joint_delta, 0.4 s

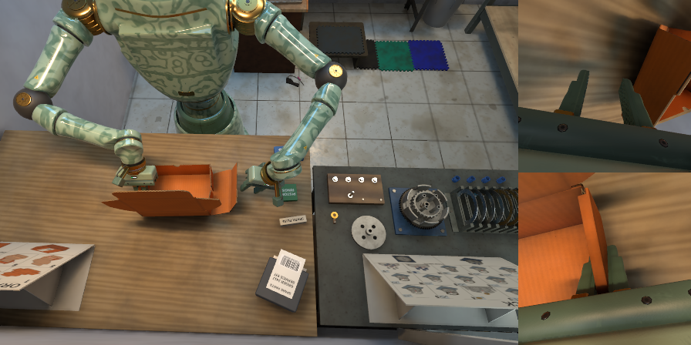R joints 84 30 -97 104 65 -86 108, 558 -105 21, 52 1 -85, 3 -100 0, 9. L joints 78 55 -80 89 126 -77 49, 527 245 47, 1 -51 -86, 3 -86 51, 39. Torso joints 270. Base. Camera 893 291 984, -41 -2 -91, -1 100 -1

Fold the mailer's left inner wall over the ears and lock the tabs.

R491500495503469502513497 L506496499505498498512500 B500500500
